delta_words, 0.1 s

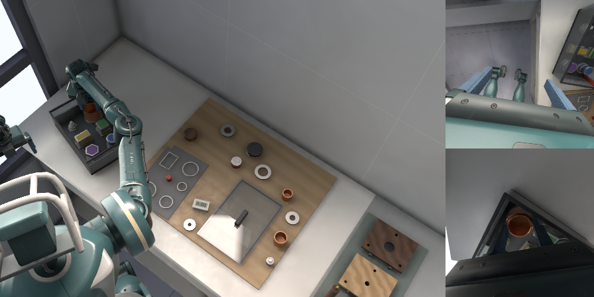R -444 1520 1063, 0 100 -1, 99 0 -11, 50. L -600 1358 751, 0 100 0, 81 0 58, 110. Base. Camera 2386, 2 86 51, 100 -3 0

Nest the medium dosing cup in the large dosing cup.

R right 0 close 2 L right 0 B500500500
